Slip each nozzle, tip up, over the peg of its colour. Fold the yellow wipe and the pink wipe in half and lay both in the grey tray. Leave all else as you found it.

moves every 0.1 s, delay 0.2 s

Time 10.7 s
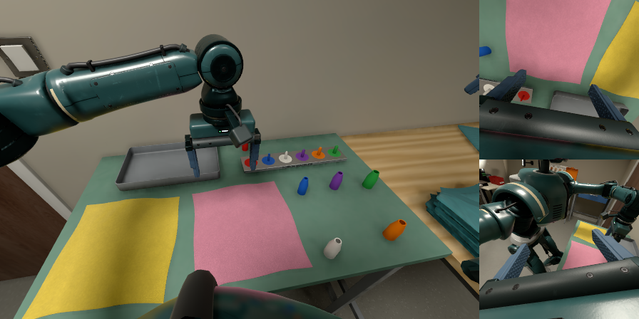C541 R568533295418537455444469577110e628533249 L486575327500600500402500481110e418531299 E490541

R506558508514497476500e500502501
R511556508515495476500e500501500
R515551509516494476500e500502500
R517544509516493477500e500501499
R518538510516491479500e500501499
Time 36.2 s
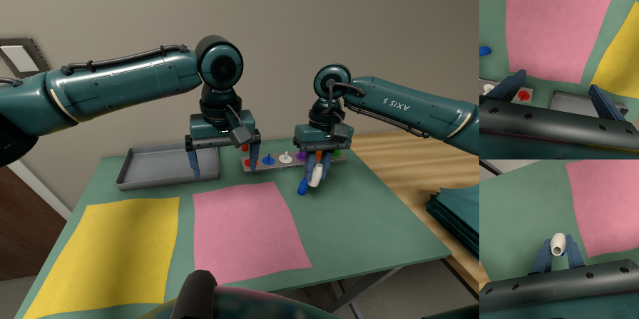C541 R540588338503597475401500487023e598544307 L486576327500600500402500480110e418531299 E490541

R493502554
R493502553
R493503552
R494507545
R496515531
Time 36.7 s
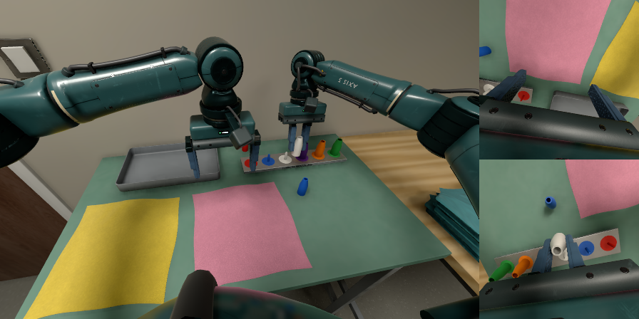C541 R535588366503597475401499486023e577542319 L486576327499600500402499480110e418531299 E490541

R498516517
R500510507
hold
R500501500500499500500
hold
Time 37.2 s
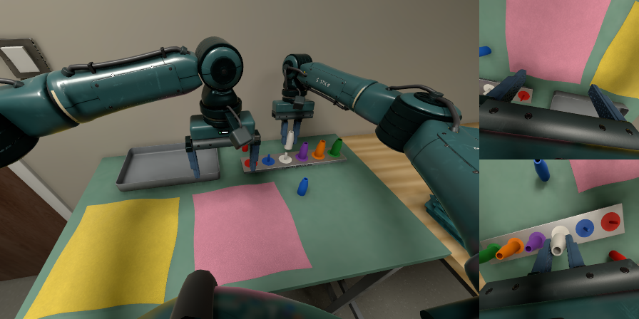C541 R534593375503597476401500486023e567543322 L486576327500600500402500481110e418531299 E490541

hold
R500507501
R500512501
R500512501
R500510500
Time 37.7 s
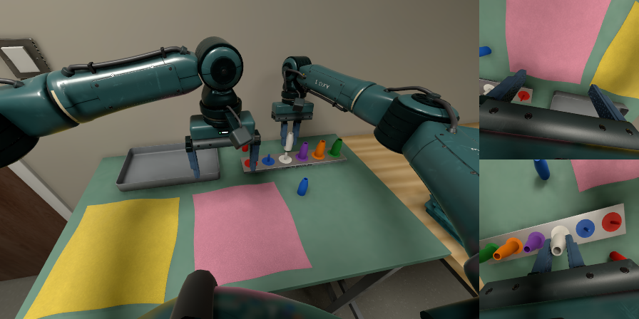C541 R534596376503597476401500485023e566544322 L486576327500600500402500480110e418531299 E490541

R500511500
R500513500
R500516500
R500516500
R500511500
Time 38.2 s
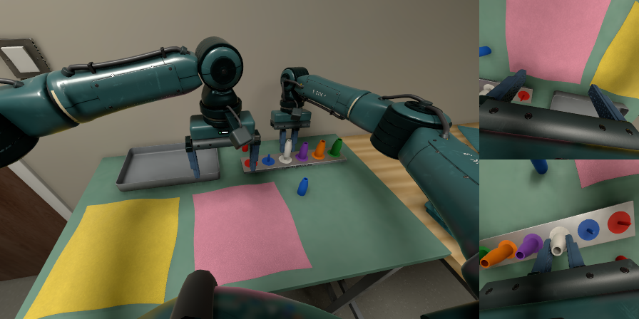C541 R534604376503597476401500485023e566547322 L486576327500600500402500480110e418531299 E490541

hold
hold
R500500500500500500520 L500500500500500500460
L500500500500500500460
L500500500500500500460
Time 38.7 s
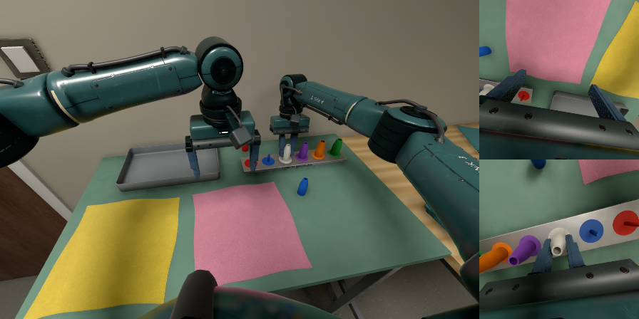C541 R534606376503597476401500485024e566549322 L486576327500600500402500480106e418531299 E490541

L500500500500500500460
L500500500500500500460
L500500500500500500465
hold
hold
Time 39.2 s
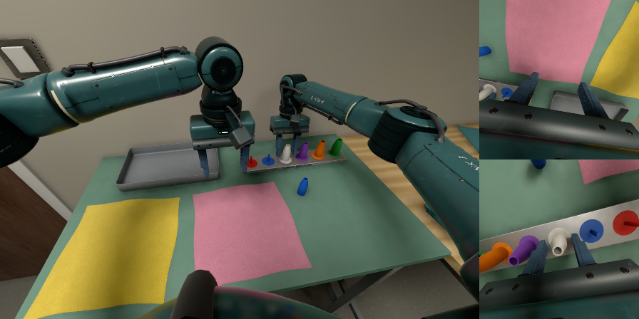C541 R534606376503597476401500485043e566549322 L486576327500600500402500480061e418531299 E490541

hold
hold
R500497500 L498500500500501500500
R500485500 L488500497500505500500
R500473498 L477499495500510500500
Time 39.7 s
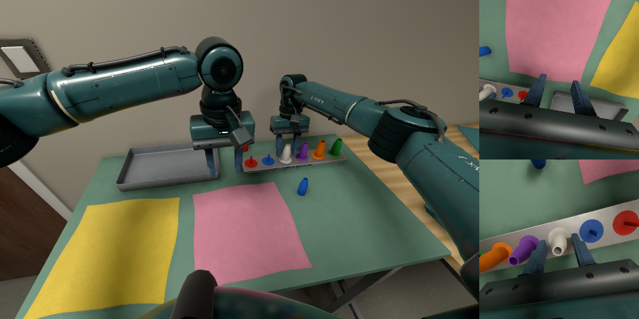C541 R534605376503597476401500485043e566548322 L486576327500600500402500481044e417531299 E490541

R501467491503500500500 L467499493500515500500
R504469483507501501500 L461499491500517500500
R506481476511501501500 L460499491500517500500
R506493472513501502500 L461499491500517500500
R506500467514500502500 L461499491500517500500
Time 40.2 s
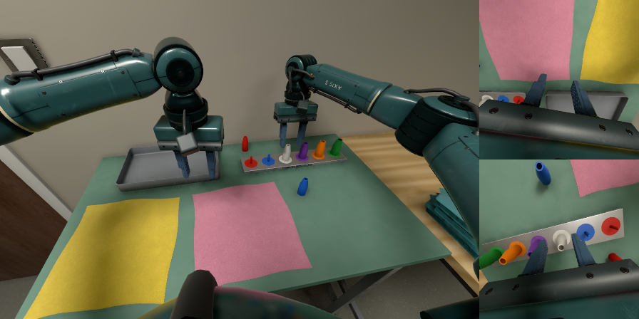C541 R535591369503599486401501486043e580543318 L468575323500600500400500508044e401533292 E490541

R506502464516500502500 L460499491500518501500
R507502463516501502500 L459499491499518501500
R507502463515501503500 L458499491499518500500
R505502468513500502500 L458499491500519500500e471502471
R503501475510500501500 L458499491500519501500e473501470
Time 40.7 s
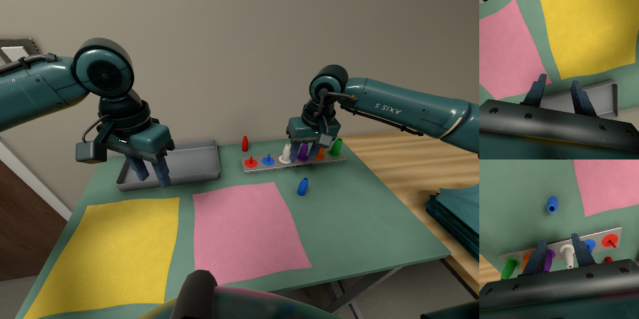C541 R539592350498599516401500487043e604544302 L446575318500600500409500541044e383536279 E490541

R502501486505500501500 L459499492500518501500e476501470
R501501495 L458499492500518500500
L458499491500518500500
L458499491500519501500
L459498491500519501500
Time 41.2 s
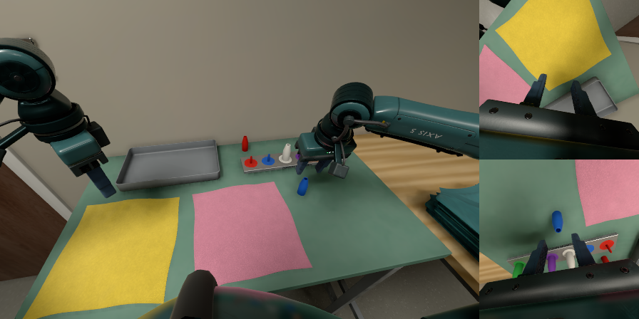C541 R540592343497597526401500487043e610544296 L423574312501600500428500570044e370537262 E490541

L459499491500519500500
L458499491500518500500
L458499491500518501500
L459499491500519501500
L460499492500518500500
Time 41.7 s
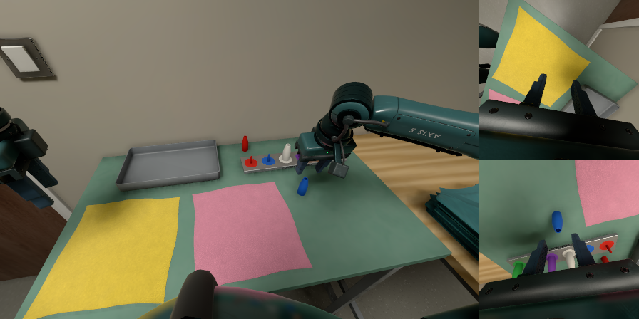C541 R540592343497597525401500487043e610544296 L400573307500600500456500590044e363539245 E490541

L465499493500515500500
L475499495500512501500
R500500500 L486499497500507501500
hold
hold
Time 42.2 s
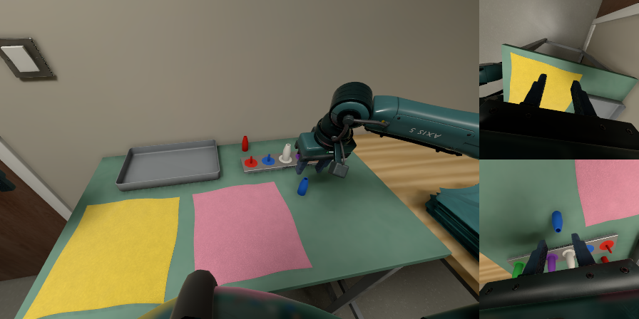C541 R540592343497597525401500487043e609544297 L384573303500600500480500598044e361540235 E490541

hold
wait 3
L500500501
hold
hold
hold
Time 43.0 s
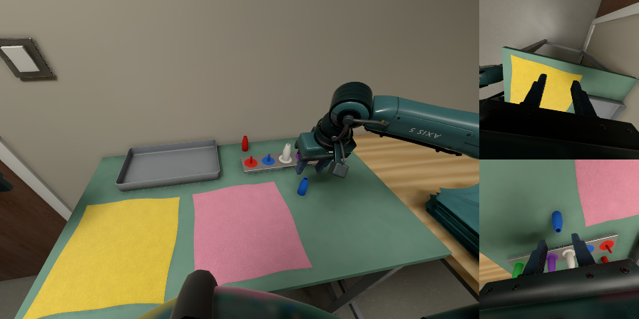C541 R540592343497597526401500487043e609544297 L384573303500600500480500598044e361540235 E490541

R500511500
R500522500500499500500
R500529500
R500531501e501506499
R500526500
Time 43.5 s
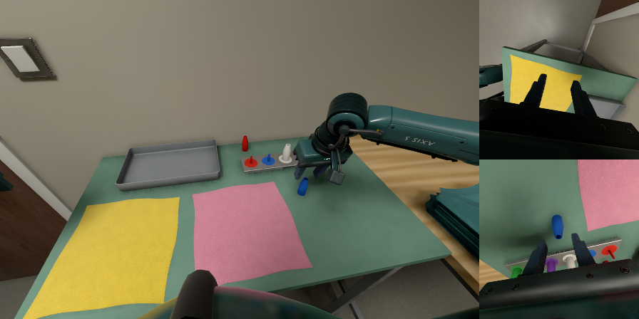C541 R540600343497597525401500486043e609547296 L384573303500600500480500598044e361540235 E490541

R500519500
R500510500
R500503500
hold
hold
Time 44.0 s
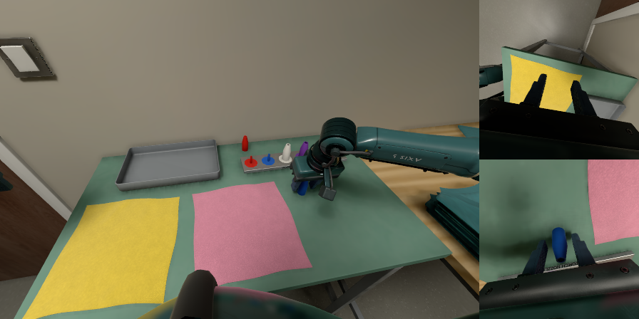C541 R540609343497597526401500486043e609549296 L384573303500600500480500598044e361540235 E490541

R500500500500500500474
hold
hold
hold
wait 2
R500497500
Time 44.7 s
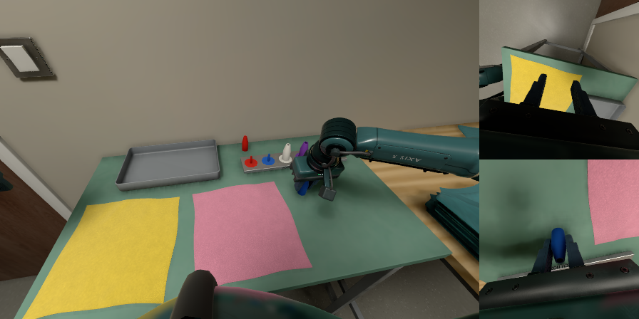C541 R540609343497597526401500486023e609549296 L384573303500600500480500598044e361540235 E490541

R500484501500500500494
R498470503
R491466514500499500500
R482470527500498500500
R475479536500497500500
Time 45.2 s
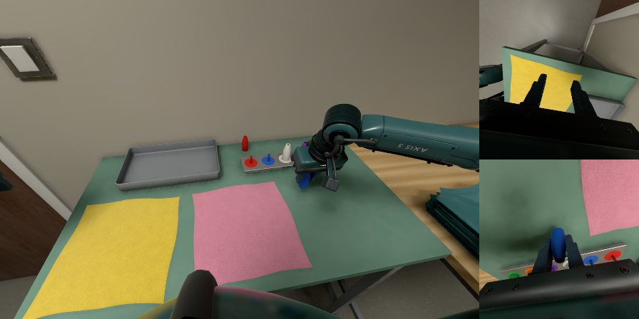C541 R538598346496597526401500486023e608546299 L384573303500600500480500598044e361540235 E490541

R472489541500496500500
R471493543501495500500
R472494542501496501500
R477498534501497501500
R483502525501498500500
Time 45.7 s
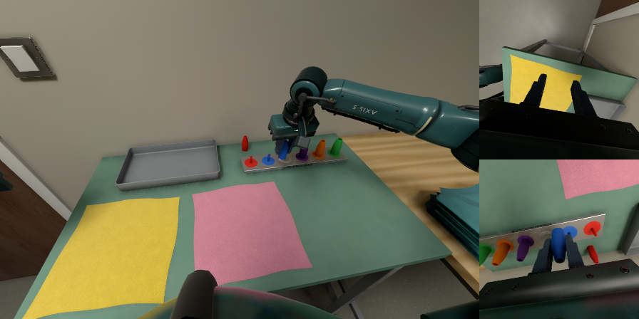C541 R524591367494597524402500479023e589544313 L384573303500600500480500598044e361540235 E490541

R492503513
hold
hold
hold
R499508501
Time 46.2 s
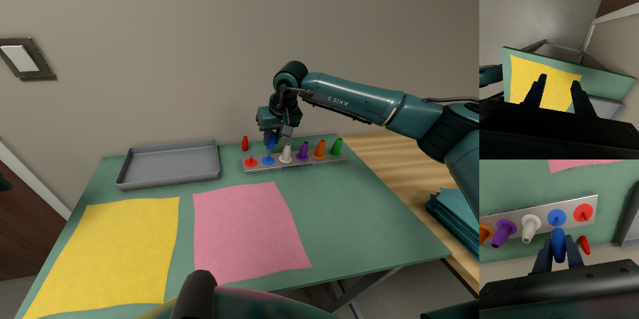C541 R519591374494597525403500477023e583545316 L384573303500600500480500598044e361540235 E490541

R499516501
R499515501
R500511500
R500511500
R500513500
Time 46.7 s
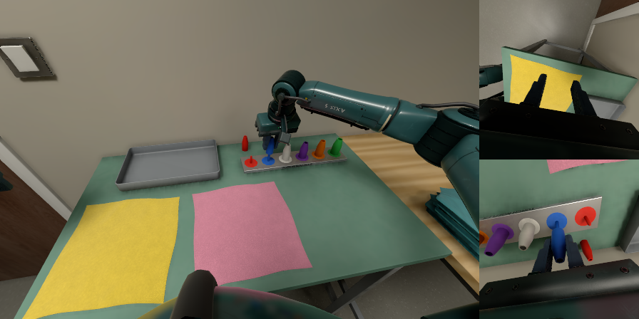C541 R519597374494597525403500477023e583547316 L384573303500600500480500598044e361540235 E490541

R500516500
R500517500
R500511500
R500504500
hold
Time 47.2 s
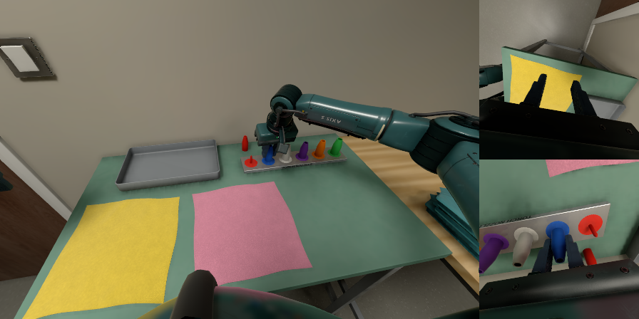C541 R519605374494597525403500477023e583550316 L384573303500600500480500598044e361540235 E490541

hold
hold
R500500500500500500521
hold
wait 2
R500498500
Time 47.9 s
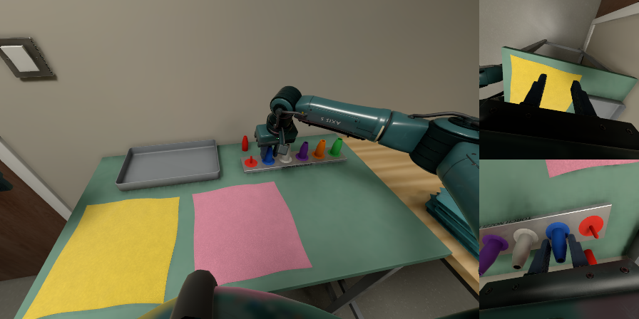C541 R519605374494597525403500477040e583550316 L384573303500600500480500598044e361540235 E490541

R500488500
R500475501
R498466503
R493465507501500500500
R482479517502501501500
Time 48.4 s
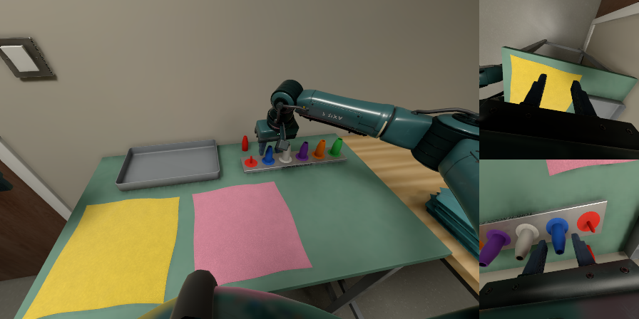C541 R519598375494597525403500477044e582546317 L384573303500600500480500598044e361540235 E490541

R472495527503501501500
R468503532504501501500
R469504532504502501500
R475503525504502500500
R482502518503501500500
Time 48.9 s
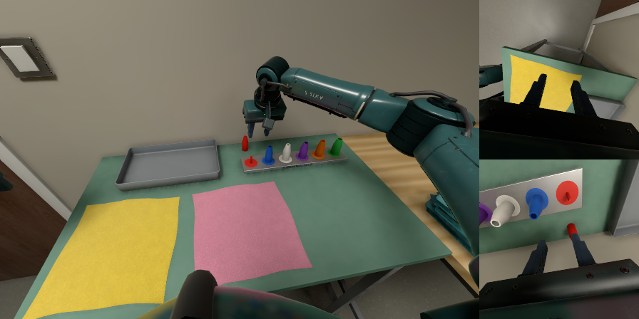C541 R506591387493595530402499479044e565544322 L384573303500600500480500598044e361540235 E490541

R491501510
hold
hold
hold
R500511501501501500500
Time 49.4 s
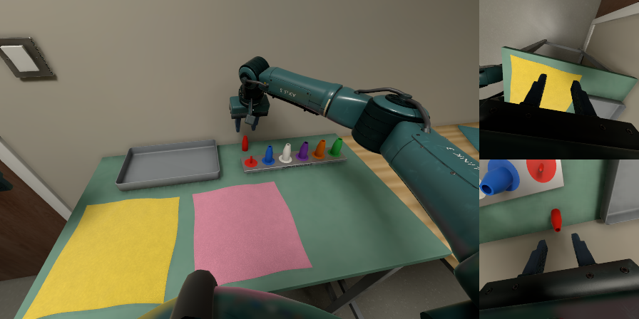C541 R499591394493594533402500480044e557544323 L384573303500600500480500598044e361540235 E490541

R500523502
R500530502
R500530501
R499527500
R500520500
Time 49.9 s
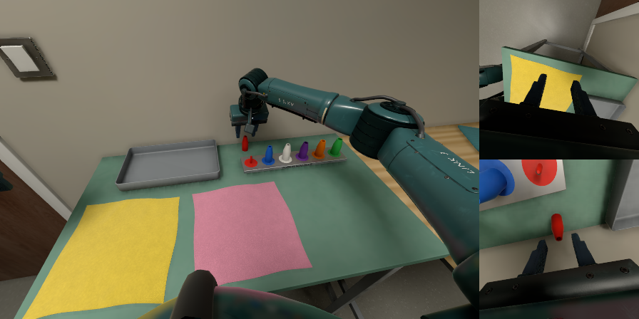C541 R500601394494594534402500481044e557550323 L384573303500600500480500598044e361540235 E490541

R500511500
hold
hold
hold
R500500500500500501473
hold
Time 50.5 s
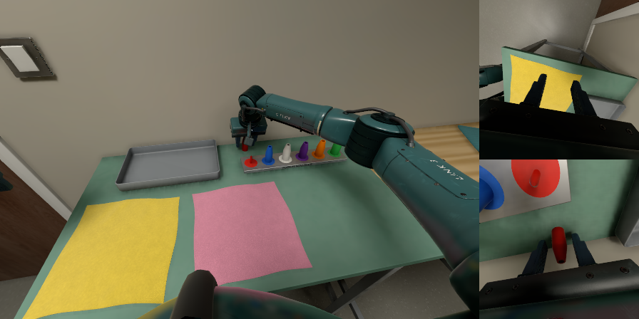C541 R499609394494594534402500481044e556552323 L384573303500600500480500598044e361540235 E490541

R500500500500500500500
hold
hold
hold
R500492500
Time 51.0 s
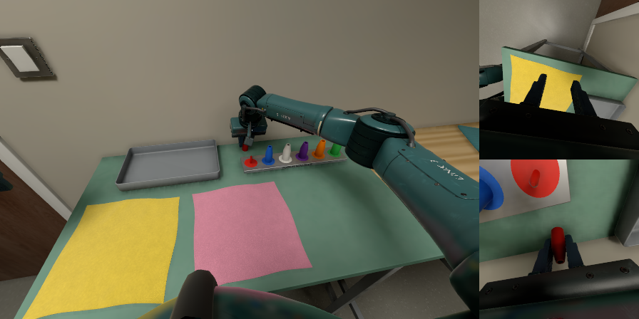C541 R499609394493594534402500481022e556552322 L384573303500600500480500598044e361540235 E490541

R500478499
R502468492500499500500
R505465480500497500500
R507470468500494500500
R508481459499492500500
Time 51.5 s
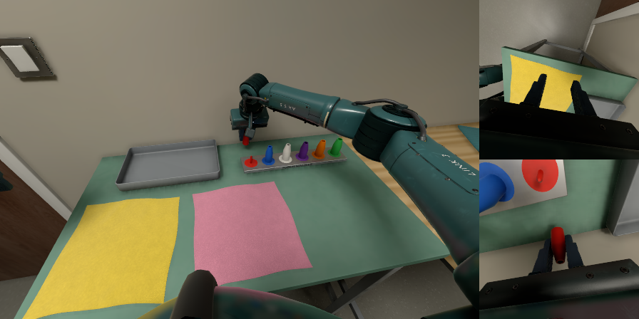C541 R500596390492594534402500479022e562547322 L384573303500600500480500598044e361540235 E490541

R507491460499493500500
R506500468499495500500
R504504479499497500500
hold
hold
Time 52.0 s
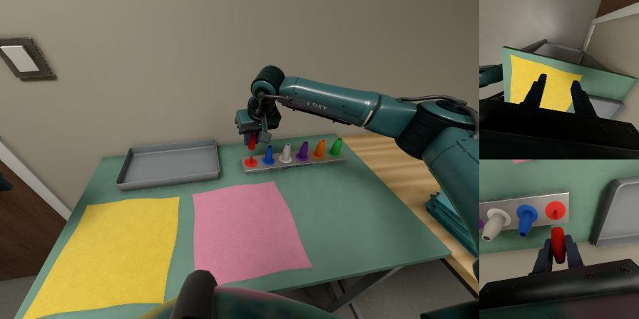C541 R504592372489594533405500468022e576545319 L384573303500600500480500598044e361540235 E490541

R499500500
hold
hold
R499507501
R499513501
R499514500
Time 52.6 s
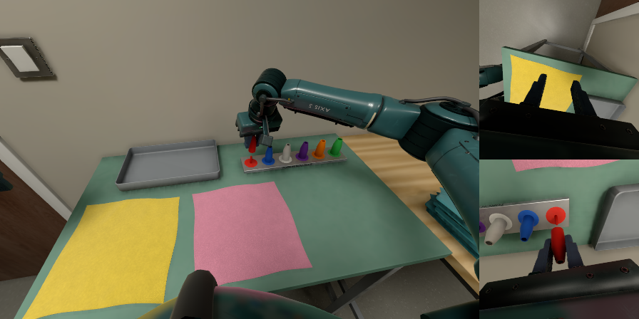C541 R504592372488594532405499468022e576546319 L384573303500600500480500598044e361540235 E490541

R500510500
R500511500
R500513500
R500516500
R500517500
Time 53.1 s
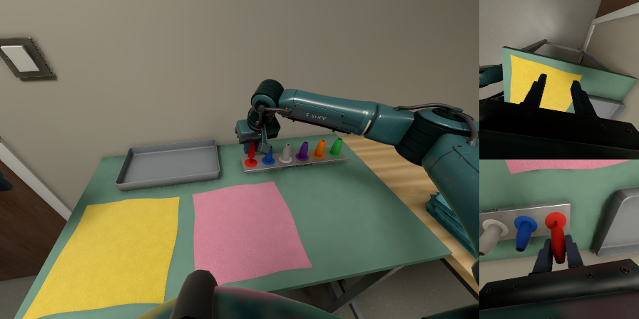C541 R504599372489594533405499468022e576549319 L384573303500600500480500598044e361540235 E490541

R500511500
hold
hold
hold
R500500500500500500514 L500500500500500500492
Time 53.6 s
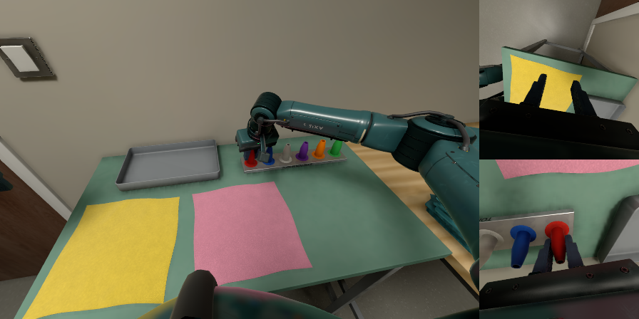C541 R504605372489594532405499468022e576551319 L384573303500600500480500598044e361540235 E490541

hold
hold
hold
hold
hold
hold
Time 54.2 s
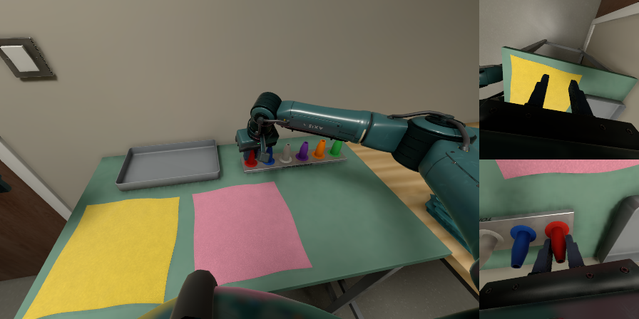C541 R504605372489594532405499468032e576551319 L384573303500600500480500598036e361540235 E490541

hold
R500491500 L501501500
R500475500 L502503499
R498465497500501500500 L503505499
R495466493499505500500 L503505499500501500500
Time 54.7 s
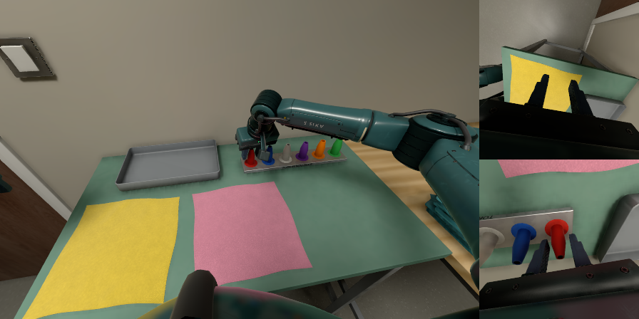C541 R503598372488594533405499468036e576549319 L384574303500600500480500598036e361540235 E490541

R490478487498510501500 L503506499
R485492481497514502500 L503507499
R482501477496517502500 L504507498500501500500
R482504477496518502500 L505508498
R482504476496518502500 L506509499500501500500
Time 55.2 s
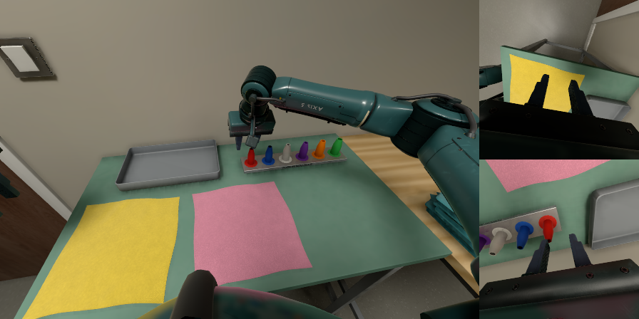C541 R497590364493595531401496489036e571544321 L386577303500600500482500598036e361541234 E490541

R482504476496518502500 L506509499
R482504477496517502500 L506509498500501500500
R482503477496518502500 L506510498
R482503476496518502500 L506510498500501500500e499499499
R482503476496518503500 L506510498500502499500e500499500
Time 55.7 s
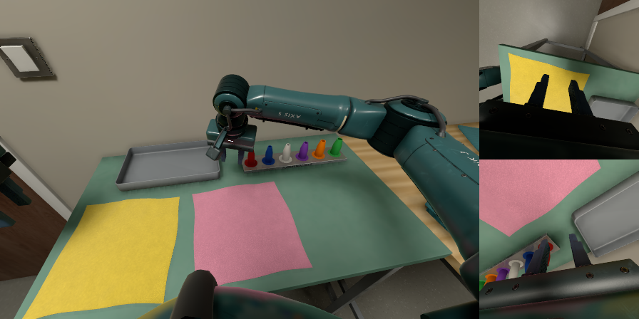C541 R488592351499597526403493523036e562546323 L389582302500600500483500599036e361542234 E490541

R481503476496518503500 L506510498e500500499
R481503477497517502500 L505510498500501500500
R481503476497518502500 L505510498
R482503476496518502500 L506510498500501500500
R482503477496518502500 L506509498
